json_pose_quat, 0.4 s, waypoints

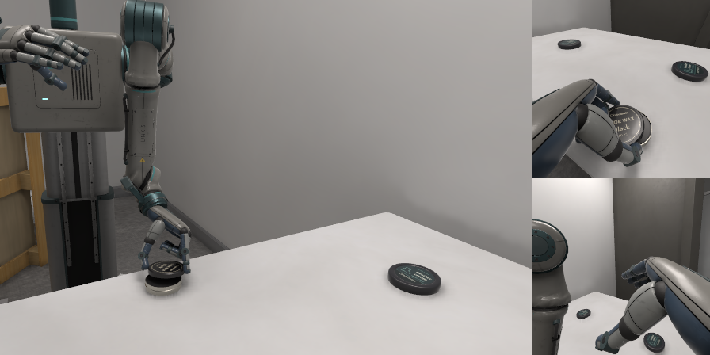R 420 16 428, -3 83 -56, 79 37 50, 93, tips 15 -10 122, 21 103 119, 4 105 123, -13 105 119, -28 101 98. L 459 170 39, 54 -32 -78, -49 -87 2, 42, tips 17 -8 122, 15 -96 121, 7 -33 76, -8 -29 69, -17 -31 61. Camera 1262 39 465, -88 38 -27, 39 92 5
{"right": {"position": [0.420, 0.016, 0.428], "rotation": [0.217, -0.380, -0.798, -0.415], "gripper": 0.093, "thumb": [0.015, -0.010, 0.122], "index": [0.021, 0.103, 0.119], "middle": [0.004, 0.105, 0.123], "ring": [-0.013, 0.105, 0.119], "little": [-0.028, 0.101, 0.098]}, "left": {"position": [0.459, 0.170, 0.039], "rotation": [0.092, 0.913, -0.237, 0.318], "gripper": 0.042, "thumb": [0.017, -0.008, 0.122], "index": [0.015, -0.096, 0.121], "middle": [0.007, -0.033, 0.076], "ring": [-0.008, -0.029, 0.069], "little": [-0.017, -0.031, 0.061]}}

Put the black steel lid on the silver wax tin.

{"left": {"position": [0.475, 0.160, 0.034], "rotation": [0.096, 0.912, -0.236, 0.323], "gripper": 0.027, "thumb": [0.018, -0.013, 0.122], "index": [0.015, -0.092, 0.122], "middle": [0.007, -0.033, 0.077]}}
